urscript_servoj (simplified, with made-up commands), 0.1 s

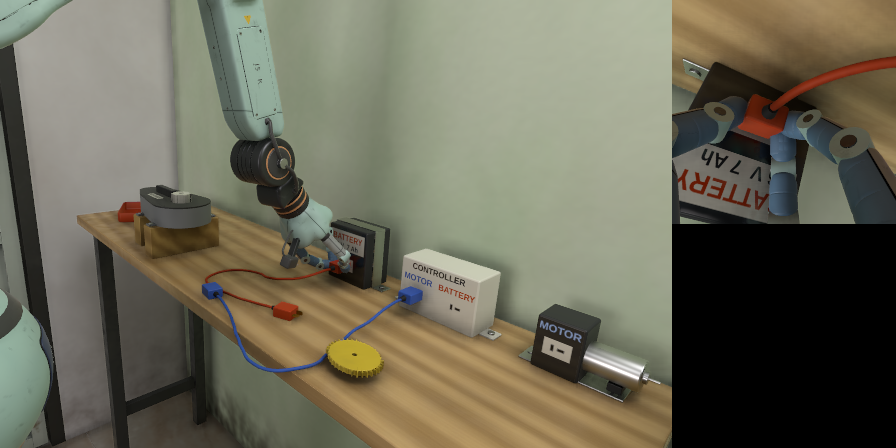R joints 7 38 122 -7 -26 -81, 539 -64 45, 63 -4 -78, 13 99 5, 14, tips 0 -35 146, 7 0 147, -3 1 147. Torso joints 286. Base. Camera -73 -582 335, 74 62 -26, 65 -76 5
servoj([0.1298, 0.6683, 2.1239, -0.1169, -0.4601, -1.4214])
rq_move(230)
set_thumb([0.000, -0.035, 0.146])
set_index([0.007, 0.000, 0.147])
set_middle([-0.003, 0.001, 0.147])
set_torso([0.286])
set_base([0.000, 0.000, 0.0000])

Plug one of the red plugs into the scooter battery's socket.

servoj([0.1328, 0.6709, 2.1330, -0.1344, -0.4826, -1.4233])
rq_move(198)
set_thumb([0.000, -0.011, 0.137])
set_index([-0.026, -0.015, 0.120])
set_middle([0.026, -0.016, 0.119])
